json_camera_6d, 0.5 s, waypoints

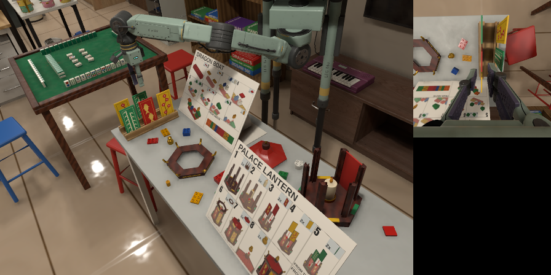R -280 -235 1309, 11 75 65, -55 -50 67, 22. Base. Camera 891, -11 -75 -65
{"arm": {"position": [-0.280, -0.235, 1.309], "rotation": [-0.824, 0.438, -0.359, -0.555, -0.497, 0.667], "gripper": 0.022}, "base": [0.000, 0.000, 0.000]}

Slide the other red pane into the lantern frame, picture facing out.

{"arm": {"position": [-0.271, -0.183, 1.353], "rotation": [-0.825, 0.437, -0.359, -0.555, -0.498, 0.667], "gripper": 0.022}, "base": [0.000, 0.000, 0.000]}
